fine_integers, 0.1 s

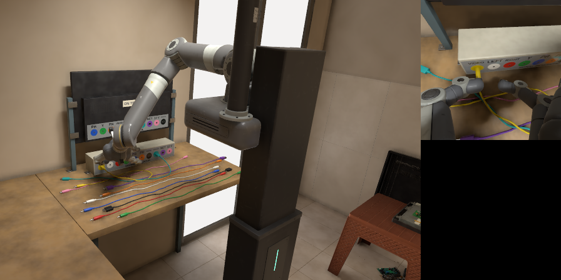R 622 186 79, 73 -14 -67, -16 -99 4, 23, tips 0 -24 158, 30 125 157, 0 22 160, -30 121 160. Base. Camera -623 775 675, 69 -65 -33, -66 -74 8
62177,18558,7922,27764,-2027,12281,2342,0,-2447,15756,3034,12474,15691,0,2225,16012,-3034,12141,15993,0,0,0

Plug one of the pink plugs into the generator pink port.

62171,16038,8865,27439,-4017,11095,2328,0,-2459,15762,3034,12451,15703,0,2284,16009,-3034,12640,15594,16,0,-2
